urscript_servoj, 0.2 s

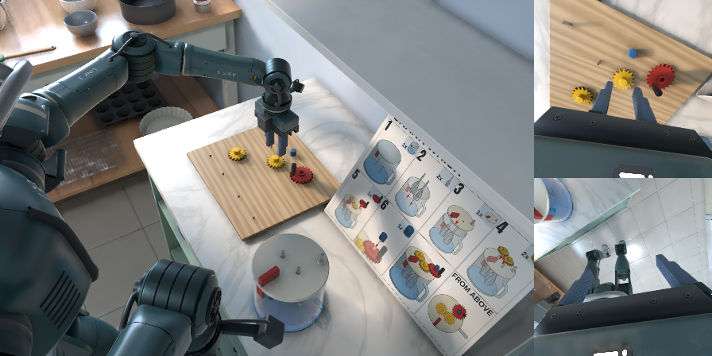R joints -19 134 43 133 -48 74 -119, 292 -197 1142, 0 0 -100, 0 -100 0, 110. L joints 88 50 -102 65 -85 77 -142, 553 401 929, 0 -1 -100, 40 -92 1, 36. Torso joints 437. Base. Camera 315 -424 1746, 17 65 -74, 97 -25 0
servoj([-0.3257, 2.3313, 0.7506, 2.3210, -0.8461, 1.2915, -2.0835]) # right
rq_move(0) # right
servoj([1.5349, 0.8753, -1.7755, 1.1276, -1.4843, 1.3459, -2.4826]) # left
rq_move(172) # left
set_torso([0.437])
set_base([0.000, 0.000, 0.0000])

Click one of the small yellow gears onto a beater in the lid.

servoj([1.4953, 0.8632, -1.7776, 1.1097, -1.4894, 1.3073, -2.4780]) # left
